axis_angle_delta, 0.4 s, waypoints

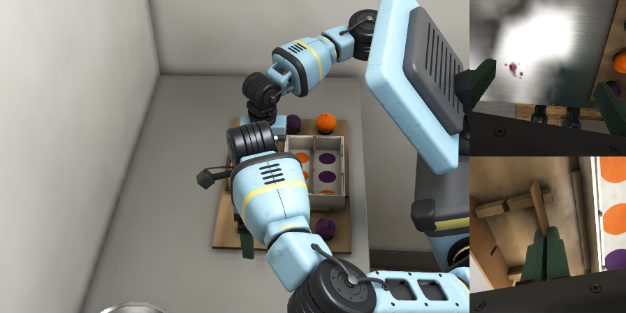R 544 -229 970, 0 0 -100, -99 -14 0, 2. L 467 174 1158, 0 0 -100, 0 -100 0, 110. Base. Camera 249 972 2074, 22 -71 -66, -97 -24 -6

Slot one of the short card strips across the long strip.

right position: -0.8 0.3 5.4; rotation: -0.03 0.01 1.00 5.9; gripper: 0.0
left position: 0.0 0.0 0.0
